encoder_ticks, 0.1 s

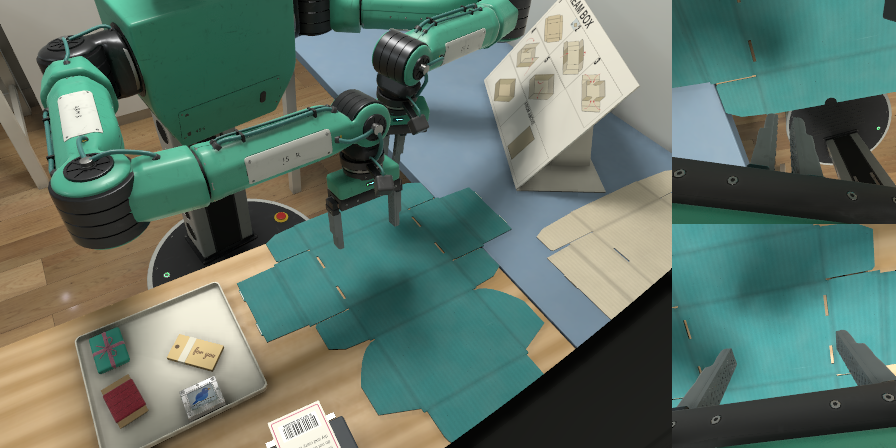R joints 98 14 -92 100 85 -90 93, 555 32 911, 21 -3 -98, -13 -99 1, 100. L joints 93 45 -80 124 99 -99 51, 456 164 936, 0 0 -100, -48 -88 0, 13. Torso joints 508. Base. Camera 1005 -370 1585, -54 40 -74, 59 81 1
3162,2211,1005,3186,3019,1026,3107,100,3107,2559,1136,3454,3169,925,2624,13,508,0,0,2048

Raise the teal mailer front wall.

3162,2211,1005,3186,3018,1026,3107,100,3091,2576,1149,3482,3163,922,2447,0,508,0,0,2048
